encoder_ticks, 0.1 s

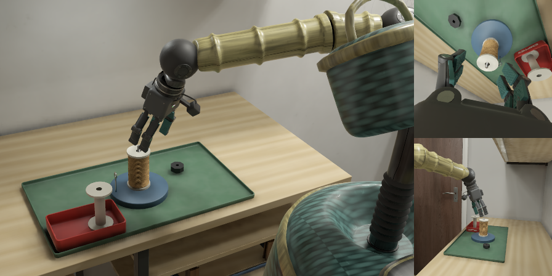R joints 122 14 77 103 -78 -65 42, 672 205 176, 30 21 -93, -70 71 -6, 77. Torso joints 448. Camera -429 436 805, 82 -28 -49, -29 -95 6
3434,2205,2923,3216,1165,1303,2528,77,448

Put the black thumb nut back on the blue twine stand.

3410,2226,2940,3178,1199,1245,2263,74,448
